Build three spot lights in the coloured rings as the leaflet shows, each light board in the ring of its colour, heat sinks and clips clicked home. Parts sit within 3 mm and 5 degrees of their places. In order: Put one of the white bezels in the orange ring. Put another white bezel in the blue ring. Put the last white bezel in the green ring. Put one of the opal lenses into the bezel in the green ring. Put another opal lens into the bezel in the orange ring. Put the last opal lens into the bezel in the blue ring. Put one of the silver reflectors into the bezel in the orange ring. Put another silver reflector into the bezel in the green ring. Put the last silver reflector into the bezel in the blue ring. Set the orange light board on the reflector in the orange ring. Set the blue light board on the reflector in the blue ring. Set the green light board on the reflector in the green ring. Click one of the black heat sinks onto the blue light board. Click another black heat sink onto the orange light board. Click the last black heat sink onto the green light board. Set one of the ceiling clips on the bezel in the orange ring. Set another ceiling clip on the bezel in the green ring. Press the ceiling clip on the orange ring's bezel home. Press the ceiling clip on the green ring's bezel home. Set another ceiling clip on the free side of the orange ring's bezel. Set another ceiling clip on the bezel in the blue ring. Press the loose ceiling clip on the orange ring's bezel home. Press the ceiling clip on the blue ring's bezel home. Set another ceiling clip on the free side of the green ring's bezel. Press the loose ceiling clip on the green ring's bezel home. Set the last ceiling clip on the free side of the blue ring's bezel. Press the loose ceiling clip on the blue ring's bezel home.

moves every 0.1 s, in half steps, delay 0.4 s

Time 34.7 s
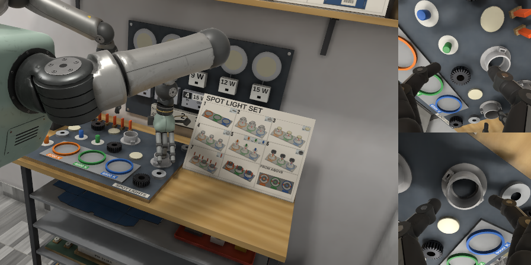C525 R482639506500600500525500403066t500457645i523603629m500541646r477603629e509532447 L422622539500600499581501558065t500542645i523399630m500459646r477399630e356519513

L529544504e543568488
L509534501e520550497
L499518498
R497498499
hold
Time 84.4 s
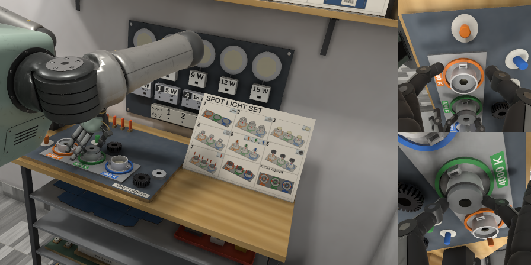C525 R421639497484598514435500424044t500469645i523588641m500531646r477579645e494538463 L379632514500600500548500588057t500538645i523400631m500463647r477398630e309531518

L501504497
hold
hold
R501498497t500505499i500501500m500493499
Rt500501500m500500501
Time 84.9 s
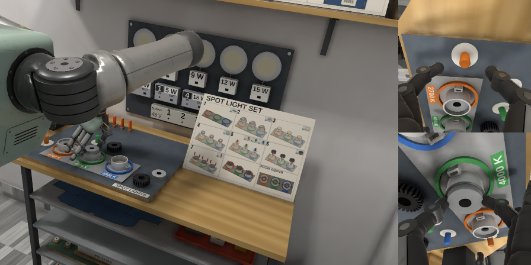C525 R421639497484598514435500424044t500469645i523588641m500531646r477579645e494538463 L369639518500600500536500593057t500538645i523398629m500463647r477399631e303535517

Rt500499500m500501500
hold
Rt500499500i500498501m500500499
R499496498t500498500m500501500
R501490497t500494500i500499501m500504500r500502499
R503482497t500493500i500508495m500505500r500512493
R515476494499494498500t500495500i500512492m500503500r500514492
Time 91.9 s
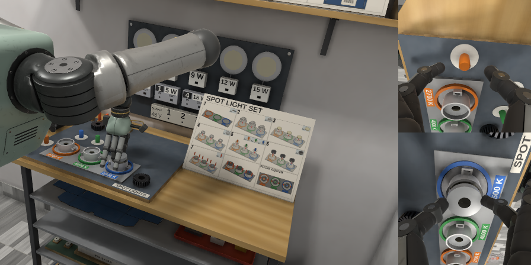C525 R448637486500600500481500402043t500468645i523586642m500529646r477583644e504534453 L370642518500600500535500594052t500536645i523398629m500466647r477399631e304537517

Lt500498500m500502500
Lt500498500m500503500
Lt500495499i500503502m500508498r500499499
Rt500507499i500502499m500490498r500505497 Lt500498500i500499500m500502500r500497497
Rt500502500i500501500m500496500r500502499 Lt500495500m500504500
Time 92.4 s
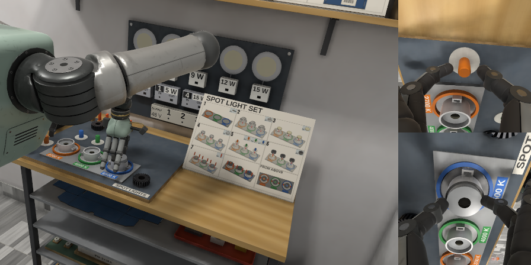C525 R448639487500600500481500402043t500468645i523586642m500529646r477583644e504536454 L370646518500600500535500594033t500527645i523398629m500476647r477400632e305539518

R501498497t500499500m500501500r500500501 L499500498m500503501
Lt500496500m500504500
R499498498t500499500m500501500r500499500 Lt500495500m500504500
Rt500499500r500498501 Lm500505500
R499496498t500497500i500505497m500503500r500503499 Lt500496500
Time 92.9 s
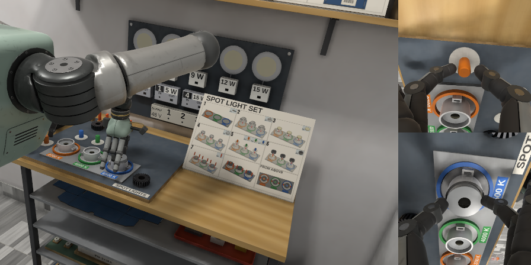C525 R448639487500600500481500402044t500468645i523587641m500530647r477584643e504536454 L370646518500600500535500594023t500522645i523397629m500482646r477401632e305539518

R501490497t500494500i500507495m500506500r500508496 Lt500499500m500503499r500497497
R499480498t500495500i500508494m500505500r500513492 L501498497t500496498i500504503m500508496r500499499
R494468502501506502500i500512491r500509494 L501492497t500492497i500506505m500512494r500502502
R488456507504514505500i500512491r500511491 L501482497i500506505m500512495r500505504
R474452516505530509500i500509493e498478494 L505468496t500491497i500506505r500506504
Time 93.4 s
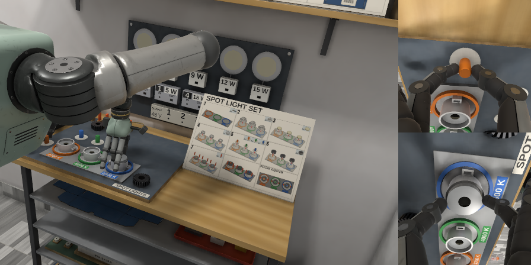C525 R448638487500600500481500402049t500465645i523587641m500533647r477584643e504535454 L370646518500600500535500594015t500518645i523397629m500485647r477401632e305539518

R461454526507544512500r500505496 L514456491i500506505r500506504
R451462534509554514500i500504496 L530448484i500507505r500506504e526466501
R450476536510558515500r500505496 L545450477498500501500i500507504r500507504e545464504
R455488534508554516500 L563454468i500507504r500507504
R461500528508546514500r500504497 L576464463496500501500i500507504
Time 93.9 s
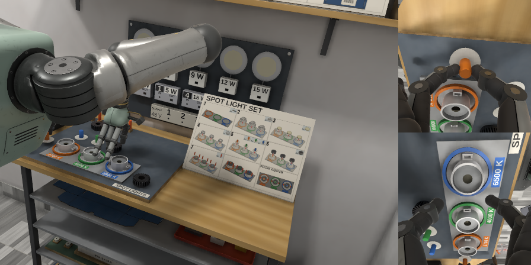C525 R443628490496600503465502406057t500462645i523599632m500537647r477595636e504531452 L371641518500600500535500594013t500517645i523405635m500487646r477407637e304537517

R475514518505530509500r500504496 L574484463i500507504r500505503
R488522507503516503500 L563502468i500507504r500505502
Rr500504497 L537516479
R497502499r500503498 L516520492
R497498499501500502500r500503497 L503514497i500502501r500502501
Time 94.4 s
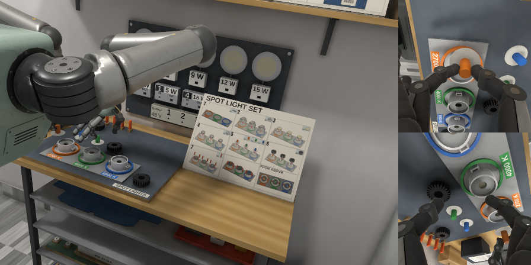C525 R432624499488598514428501431057t500461645i523602629m500537647r477599632e502532455 L384630511499600499535501594013t500517645i523414641m500487646r477415642e317529519

hold
hold
Rr500503497
hold
L497504497
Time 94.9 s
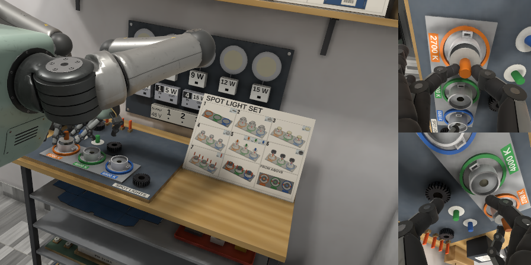C525 R430627500487598516423500437057t500461645i523602629m500537647r477601631e501535456 L393633507499600498535502594013t500517645i523421645m500487646r477421645e328531521

L495510498
L496510500
L497510499
L499510498
L499508498
L499508498
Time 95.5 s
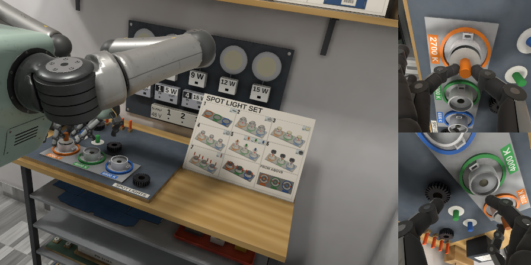C525 R430627500487598516423500437057t500461645i523602629m500537647r477600632e501535456 L393635507499600498535502594013t500517645i523421645m500487646r477422645e328532521

L499508498
hold
L499500498
hold
hold
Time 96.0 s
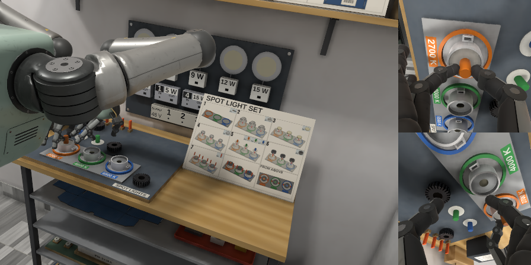C525 R430627500487598516423500437057t500461645i523602629m500537647r477600632e501535456 L393638507499600498535502594013t500517645i523421645m500487646r477422645e328534521

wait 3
Rt500504500m500496500r500503498 Lt500496499m500506498
Rt500507500m500493500 L499498498t500499500m500501500
Rt500510500m500490500 Lt500501500m500499500
Rt500512500m500489500 Lt500501500
Rt500502499m500497499 Lt500501500m500500499
Rt500506499i500498502m500492498r500498502 L499498498t500502500m500499500
Rt500503500i500501500m500497500r500501500 L499490498t500505500m500496500
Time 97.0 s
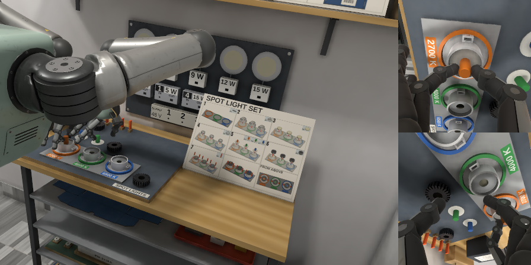C525 R430627500487598516423500437049t500465645i523602629m500532647r477602630e501535456 L393638507499600498535502594014t500517645i523421645m500485647r477422645e328534521

Rt500505500m500496500 L499478498
Rt500501500m500501501 L500464500500502500500t500503500i500492496m500496500r500492496e493472494
R497498499t500504499i500499501m500495499r500499501 L498452505500506500500t500501500i500486492r500485491
R491488505t500501500i500500499m500499500r500501499 L490452530500520500500i500483489r500484491
R483478517t500502500m500498500r500501499 L483458556500536500500i500485489r500485490
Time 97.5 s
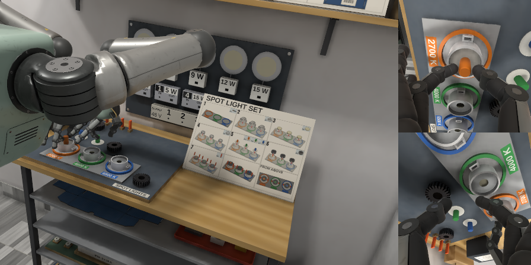C525 R430627500487598516423500437031t500474645i523603629m500523646r477603629e501535456 L393637507499600498535502594021t500521645i523421645m500482646r477422645e328534521

R465480537t500505499i500499500m500494498r500499501 L474466578500550500500i500489492r500489492
R448488554t500500501i500503497m500500501r500501499e444488543 L470474589502556499500i500493495
R440496566t500500501i500502498m500502501 L469484593502560499500
R435502572i500502498 L469490593502562499500i500499499r500497497
R435512570i500502498r500502498 L470496595502562499500i500499499e499490496
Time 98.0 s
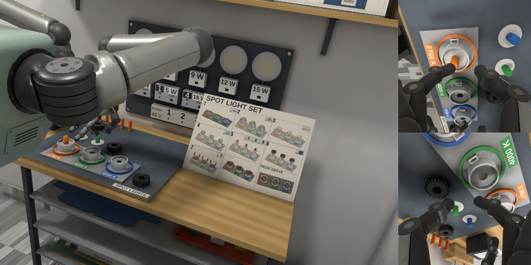C525 R428624503487598516423500437026t500477645i523599632m500520646r477602630e499534458 L390625516499600498553502585025t500523645i523403634m500479646r477403634e323526519

R436518567i500505495 L473500592502560499500i500498498
R438524567 L477508579504552499500r500497497
R443530563 L481518563504542499500
R452538553502500499500 L487524539502528499500i500497497
R466540539 L495522515500514500500
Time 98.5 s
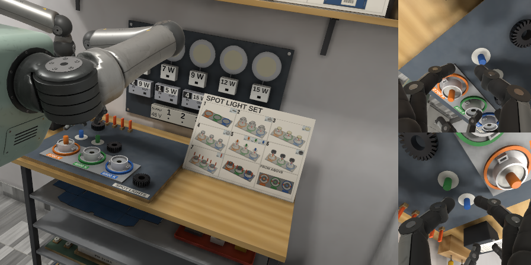C525 R411626522487598516423500436026t500477645i523596635m500521647r477601631e481534470 L382623542499600499590501543025t500523645i523399631m500479646r477400632e318523517

R482534520 L501512502
R493528505 L503502497
R499514498
R501504497 L500498496502500499500
hold
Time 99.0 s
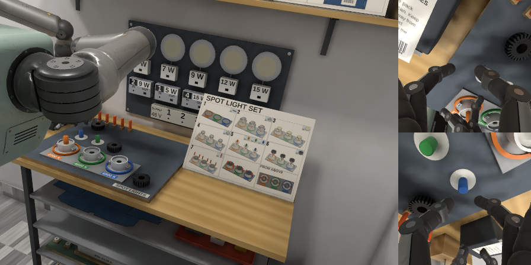C525 R398634537487598515423500436026t500477645i523597634m500521647r477601631e460541479 L378628555500600499599500517025t500523645i523399631m500479646r477400632e320525518

hold
R504508499
R506518500
R504522499
R501520497
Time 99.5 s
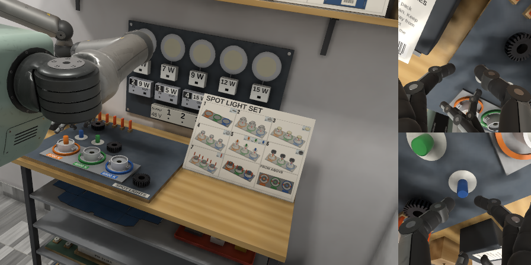C525 R397639538487598516423500436026t500477645i523597634m500521647r477601631e458544480 L378628555500600500599500516025t500523645i523399631m500479646r477400632e320525518

R501514497
R501508497
hold
R501500497
hold
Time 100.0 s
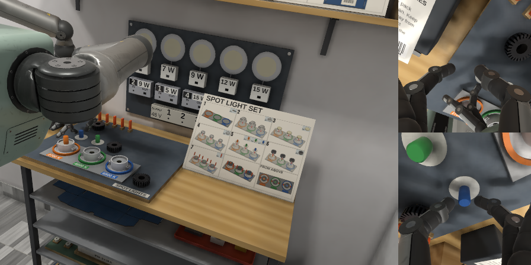C525 R398644538487598516423500436026t500477645i523598634m500521647r477601631e458547480 L378628555500600500599500516025t500523645i523399631m500479646r477400632e320525518

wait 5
R503496497
hold
R501498497
hold
Rt500505500m500496500r500502498
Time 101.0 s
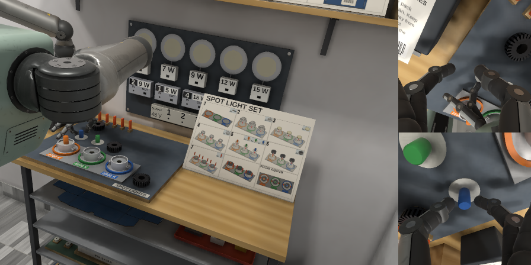C525 R398645538487598516423500436026t500477645i523598634m500521647r477601631e458548480 L378628555500600500599500516025t500523645i523399631m500479646r477400632e320525518

Rt500506500m500495500
R500500496t500506500m500495500
Rt500506500m500494500
Rt500506500m500495500
Rt500502499m500497499
R501494497t500505498i500504497m500493497r500501499
R501486497t500508496i500501500m500488494r500498502
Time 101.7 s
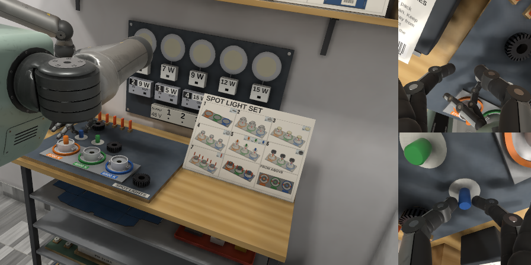C525 R398645538487598516423500436017t500482645i523598634m500517647r477600631e458548480 L378628555500600500599500516025t500523645i523399631m500479646r477400632e320525518

R504474494t500509496i500496503m500486494r500494505e506482498
R509460490500498500500t500510496i500493505r500493506e511474496
R519454478500496500500i500493505m500486495r500493505e531470490
R535452463500496500500r500494504e549466483
R551456448498494501500i500499500r500496503 L509490495
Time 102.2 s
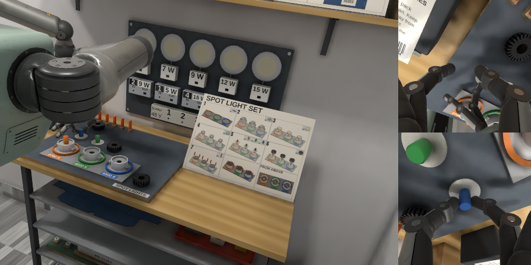C525 R398643538487598516423500436013t500484645i523599633m500515646r477599633e458547480 L378628555500600500599500516025t500523645i523399631m500479646r477400632e320525518

R562462438498490501500t500509497r500495503 L518480487
R566468432499490503500 L539476472500498500500
R569476429498490501500r500498501 L561482458500494500500
R571482428498490501500r500497501 L579494449500494500500
R571488428498490501500e574488448 L586506444501494502500
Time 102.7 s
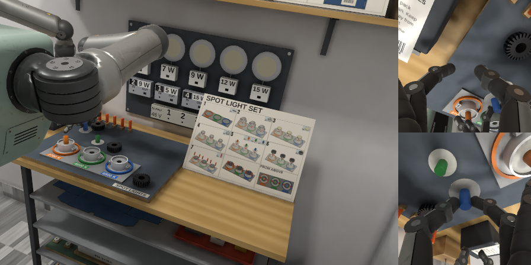C525 R407631529486598515426500433013t500485645i523586642m500515647r477590639e470539476 L379627554500600500599500516025t500523645i523399631m500479646r477400632e320525518

R572492425498488501500t500507497m500489495r500496502e572490442 L589518441500494500500
R570496426498488501500t500508497m500487495r500495502e574492435 L587526441500494500500
R568502427498490501500r500495502 L577534449
R569504429498490501500t500507498i500505497m500488496r500496502 L563542459500496500500
R563510435498490501500t500504498m500492497r500499501 L541544472
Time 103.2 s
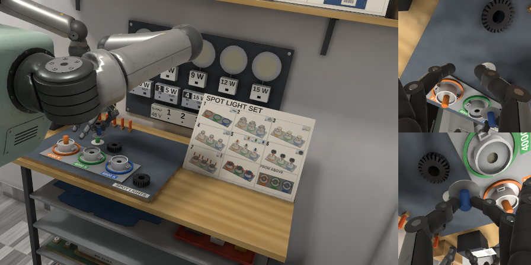C525 R426626509484598514433499426012t500485645i523584643m500514646r477584642e493534463 L398626542500600500598500521025t500523645i523399631m500479646r477400632e331524519

R553516443497492499500t500504499i500507495m500494498r500503498 L518538485
R537520458497494499500i500506496r500506497 L504526494e513516501
R519522476i500506496r500507496 L497510499e506504500
R507518491r500506497 Le502500499
hold
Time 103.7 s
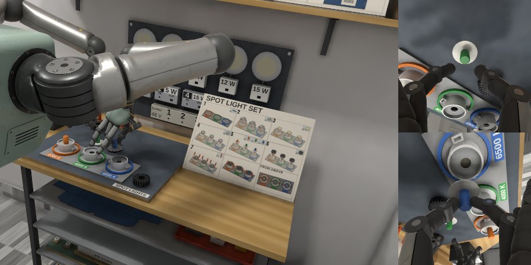C525 R443627492481598511440498420012t500485645i523586642m500514647r477579645e512534443 L415635532499600500597501525025t500523645i523399631m500479646r477400632e348531519

R497500499
hold
hold
hold
hold
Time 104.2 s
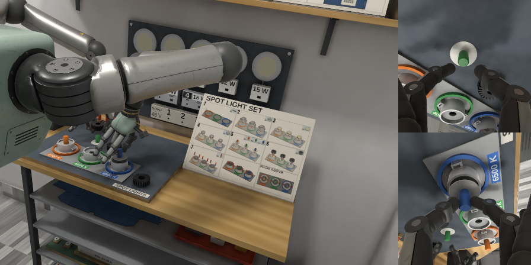C525 R449632486481598510442497419012t500484645i523593637m500515647r477586641e517538437 L415639531500600500597500525025t500523645i523399631m500479646r477400632e350533519

R494498502 L496500500
hold
L497498499
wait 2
R502504495507498508500 L497510497
R505510492514498514500 L497520497
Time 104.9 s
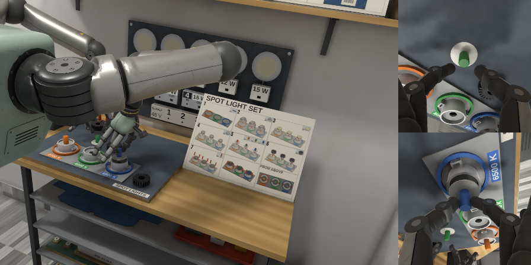C525 R448632486482598510442497419012t500484645i523593637m500515647r477587640e516538438 L415639531500600500597500525025t500523645i523399631m500479646r477400632e349533519

R506512493510500509500 L499524496
R501510497 L499522496
R497508499 L497518499
R496508500 L496510500
R497510499 L497504499
R499508498
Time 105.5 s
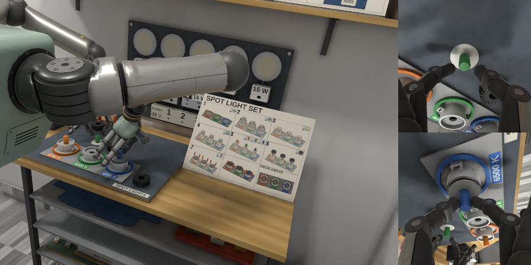C525 R449634485475596516443499418012t500484645i523593637m500515647r477587640e521542431 L415643531499600500597501525025t500523645i523399631m500479646r477400632e350535520

R499504498
hold
hold
Rt500502499m500497499 L497500499t500496500i500498498m500503500r500497497
R499498498t500499500m500499500 Lt500495500m500505500
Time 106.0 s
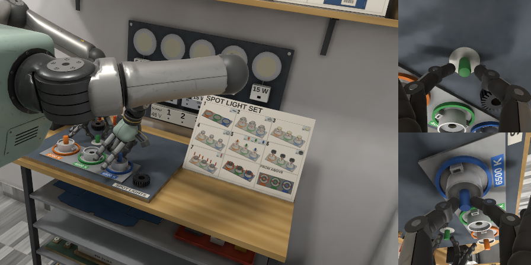C525 R449637486475596516443499418012t500484645i523593637m500515647r477587640e521543431 L415646531500600500597500525025t500523645i523399631m500479646r477400632e350537520

Rm500501500 Lt500495500
R497498499t500499500 Lt500495500m500505500r500497497
Rt500499500m500501500 Lt500495500m500505500
R497496499t500499500m500501500 Lt500497500m500502500
R497488499t500495500m500505500r500501499 L497490497t500497499i500498498m500505498r500497497
R499478498t500492500i500505496m500508500r500508495e499486498 L498478494499498498500t500494497i500501500m500510496r500500499
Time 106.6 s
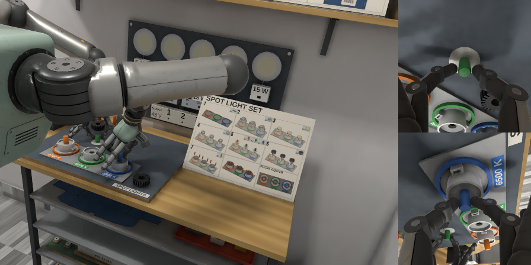C525 R449637486475596516443499418014t500483645i523593637m500515647r477587640e521543431 L415646531500600500597500525018t500519645i523400631m500483646r477400632e350537520

R502464495t500489500m500510500r500511493e501474491 L499460487499492498500t500492496i500504503m500513494r500503503
R508454488499496496500t500488500i500507494m500511500r500511492 L501450474500482500500i500506505r500505504
R528464472493488488500t500488499i500504496m500512499r500508494 L504446449501466502500t500491497i500505503m500513495r500505504
R549480455490482478500t500488499i500504497m500512499r500504496 L510450426498452501500i500503502r500505504
R566502443488476475500t500488499i500504496m500512500 L514458407498440501500i500502502r500504503
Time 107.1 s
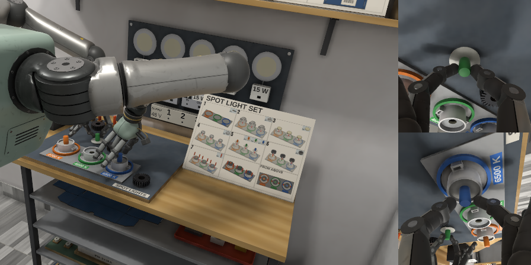C525 R449634485475596516443499418026t500478646i523595636m500522647r477591638e521542431 L415643530500600500597500526013t500516645i523403634m500485646r477403634e350536520

R566524438487474473500i500507494m500508500r500504496 L513470399499434503500i500506504r500503502e524484491
R557540448489480476500i500504496r500502498 L513488401497436503500t500492497i500504503e534482487
R540546463491486482500t500497500i500504496 L509504417496446501500i500501500e529502493
R522544479496492489500 L505518447498464501500r500501501e523514498
R506534493499496496500r500502498 L501526474500482500500e517518500
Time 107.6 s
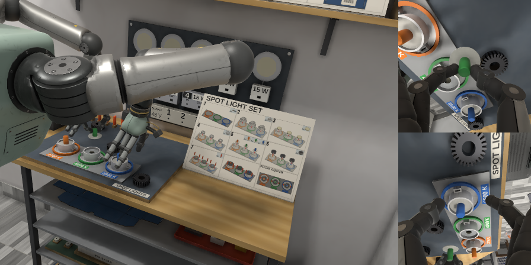C525 R462629475489599506456500410059t500461645i523598633m500539646r477598633e522535426 L417630512500600499578501563012t500516645i523409639m500486646r477409639e349531519

R499518498 L498518490e509514501
Le501506502
hold
hold
R497508499r500505496 L498504501
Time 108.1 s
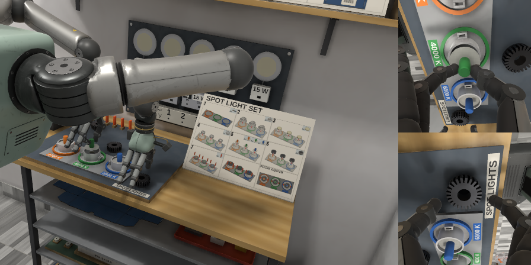C525 R470640468499600500465500406066t500458645i523602629m500541646r477597634e522539427 L420633497499600499551502586012t500516645i523416643m500486646r477411640e356531517

R496520500 L498508501
R496524500499500498500 L498510501
R497520499r500504496 L497508499
R497514499r500503497 L497508499
R497510499r500503497 L497508499
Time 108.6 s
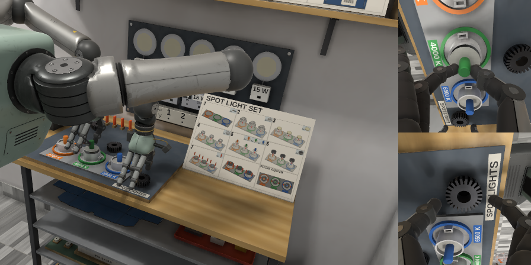C525 R470642468499600500465500406066t500458645i523603629m500541646r477597634e522540427 L420634497499600498551502586012t500516645i523416643m500486646r477413641e356532518

L497510499
L497508499
L499504498
hold
hold
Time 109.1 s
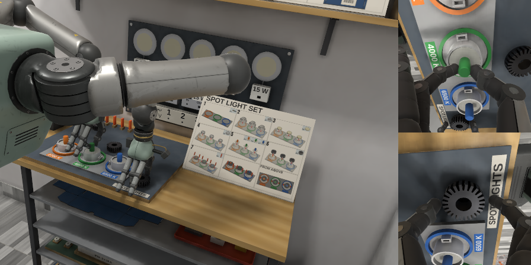C525 R469647468500600500465500406066t500458645i523603629m500541646r477599632e521543430 L420637497499600498551502586012t500516645i523416643m500486646r477413641e357534518

hold
R498500501t500503500m500496500 Lt500496499i500497499m500507498
Rt500505500m500495500 L497498499t500501500i500499500m500501500r500499500
Rm500495500 Lm500499500
Rt500505500m500495500 Li500502501
Rt500505500m500495500 Lt500501500m500499500
Rt500505500m500495500 L497496499t500502500i500501500m500499500
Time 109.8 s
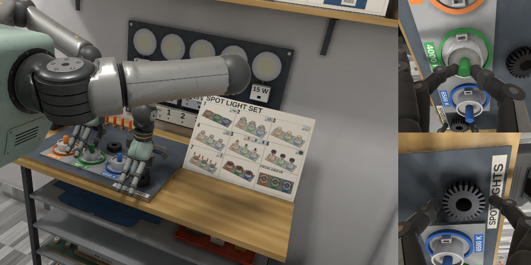C525 R469647468500600500465500406065t500458645i523603629m500541646r477599632e521543430 L420638497499600498551502586013t500516645i523416643m500485646r477413641e357534518

Rt500507499i500499501m500488498r500503497 L497488499t500506500i500495497m500495500r500497498
Rt500523494i500497503m500465488r500500499 L496476500t500509500i500488492m500492500r500491494
R497488497t500537486i500494505m500447473r500497502e498488501 L494464507500502500500t500511500i500487491m500489500r500489492
R496476500t500541483i500494505m500444468r500495504 L492456518500506500500t500512500i500487490m500488500r500491493
R493460503t500543482i500494505m500443467r500496503 L488462547500518500500t500512500i500491493m500488500r500494495
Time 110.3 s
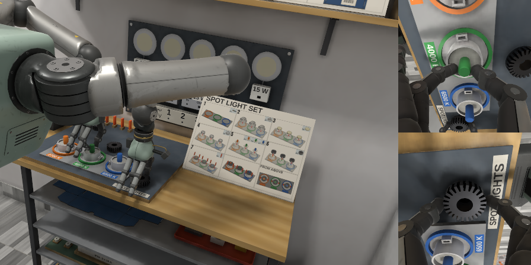C525 R469647468500600500465500406054t500463645i523603629m500535647r477599632e521543430 L420637497499600498551502586017t500518645i523417643m500483647r477412641e357534518

R486448508t500542482i500494505r500497502 L482478575499528498500t500512500i500494495m500488500r500495496
R470438522500504500500i500493505r500498501 L478490594499536498500t500511500i500497497m500490500
R455436534500506500500i500493504e472454539 L475496602502540499500r500498498
R441440548500506500500i500493504r500501499e450436560 L475500604502540499500
R431448554500506500500i500493504e437444571 L475504604502540499500i500499499r500498498
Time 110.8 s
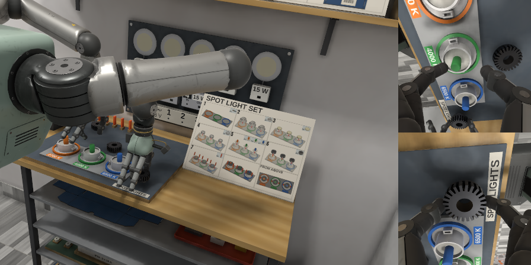C525 R469643468500600500465500406049t500465644i523596634m500533646r477592638e521540429 L419629502499600499557502582044t500532645i523401632m500469647r477401632e353529518

R428470553500508500500i500493504e441470570 L475510602501540497500
R437490548500508500500i500493504e449492562 L476514601501538497500
R460510530e467506543 L478520598502538499500
R483520513 L479524596504538499500
R496516501 L483528584504534499500
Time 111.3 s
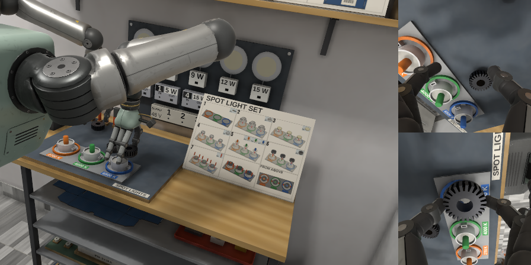C525 R456627479500600500461500408049t500466644i523586641m500533646r477585643e511526441 L413628530499600499582502557064t500542645i523398629m500460647r477400631e346526518

L485532568502528499500e524550508
L490534540502516499500e514556510
L492532518502508499500
L497516503
L499504496
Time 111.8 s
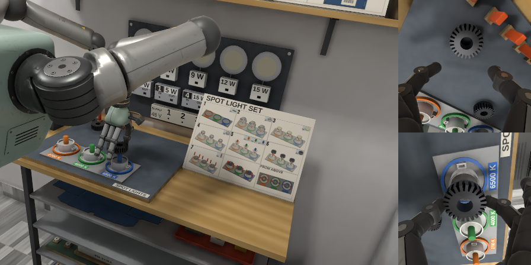C525 R447629486500600500457500410049t500466644i523580645m500533646r477584643e503527451 L407635557500600499597500525065t500542645i523398629m500460647r477399631e349530519

hold
hold
hold
hold
R500504500500504500500 L500508496
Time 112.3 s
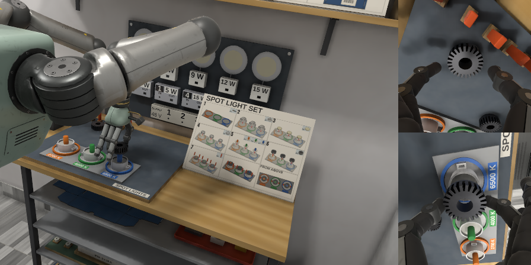C525 R447629486500600500457500409049t500466644i523579645m500533646r477584643e503527451 L406641563500600500599500516065t500542645i523398629m500460647r477399631e351538520

R500512500502508499500 L502520495
R500518500 L500524496
R499522498500502500500 L499522496
R499524498 L499518496
R499524496 L499510498
R499520496 L499502498
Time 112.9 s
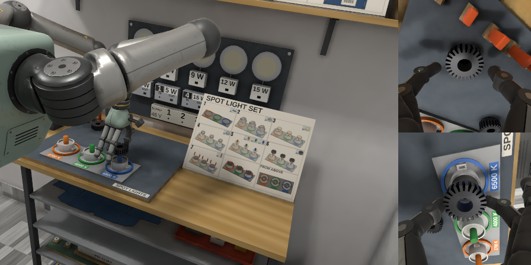C525 R447631487500600500454501411049t500466644i523579645m500533646r477584643e503528452 L406644563500600500599500516065t500542645i523398629m500460647r477399631e351540520

R499514498
R497510499
R497512499
R499516498
R499524498
